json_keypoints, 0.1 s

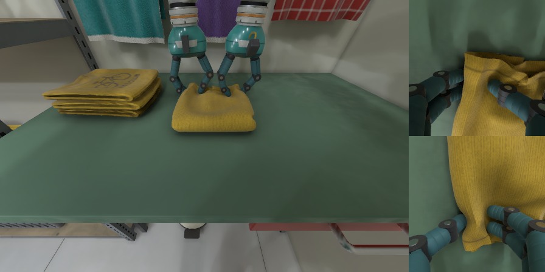R 571 -88 879, 0 5 -100, -3 100 5, 24, tips 0 -21 145, 12 20 146, -12 20 146. L 579 33 878, -1 -6 -100, 0 -100 6, 26, tips 0 22 144, 12 -22 146, -12 -21 146. Base. Head 0 42. Camera 191 0 1046, 74 0 -67, 0 -100 0
{"right": {"points": [570.7, -94.6, 999.2, 571.1, -109.9, 878.2, 570.0, -66.3, 880.6], "thumb": [0.0, -20.7, 145.4], "index": [11.5, 20.3, 145.8], "middle": [-11.5, 19.8, 146.3]}, "left": {"points": [580.7, 40.4, 997.4, 579.5, 9.9, 879.1, 579.4, 55.9, 876.2], "thumb": [0.0, 21.8, 144.3], "index": [11.5, -21.6, 146.1], "middle": [-11.5, -21.0, 146.3]}, "base": [0.0, 0.0, 0.000], "head": [-0.001, 0.733]}

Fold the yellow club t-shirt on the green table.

{"right": {"points": [571.3, -89.8, 996.2, 571.6, -102.2, 875.5, 570.6, -66.2, 877.2], "thumb": [0.0, -15.7, 145.4], "index": [11.5, 17.3, 146.8], "middle": [-11.5, 15.8, 146.3]}, "left": {"points": [580.7, 34.5, 994.5, 579.4, 7.7, 875.8, 579.4, 48.3, 873.6], "thumb": [0.0, 19.8, 145.3], "index": [11.5, -17.6, 146.1], "middle": [-11.5, -17.0, 146.3]}, "base": [0.0, -0.2, 0.000], "head": [-0.002, 0.733]}
